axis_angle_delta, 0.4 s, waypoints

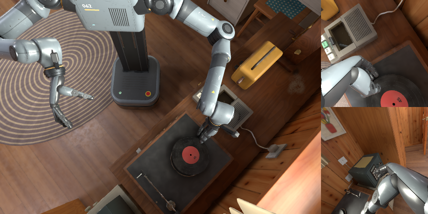R 551 -44 389, 43 74 -52, 82 -56 -13, 96, tips 17 -13 122, 29 106 124, 6 107 125, -18 107 121. L 596 435 122, 61 -45 -65, 52 -40 76, 20, tips 17 -28 124, 25 -65 124, 6 -65 124, -14 -65 121. Camera 718 239 1060, -27 -1 -96, -4 100 0

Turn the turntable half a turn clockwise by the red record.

right position: 0.0 0.0 0.0
left position: 1.2 -0.9 0.2; rotation: 0.31 0.78 0.54 0.4; gripper: 2.1; thumb: 0.0 0.0 -0.1; index: 0.0 0.0 0.1; middle: 0.0 0.0 0.0; ring: 0.0 0.0 0.0
